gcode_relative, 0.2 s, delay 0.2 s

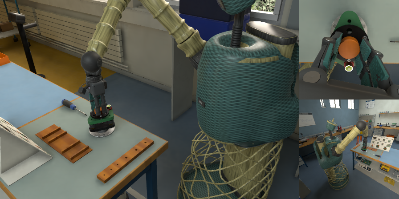R 672 -110 124, 0 0 -100, 23 -97 0, 39. Base. Camera 791 950 805, -28 -80 -53, -94 35 -3

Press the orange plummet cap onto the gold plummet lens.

G91 G1 X-0.1 Y0.2 Z-6.8 A0.0 B0.0 C0.0 S29.8
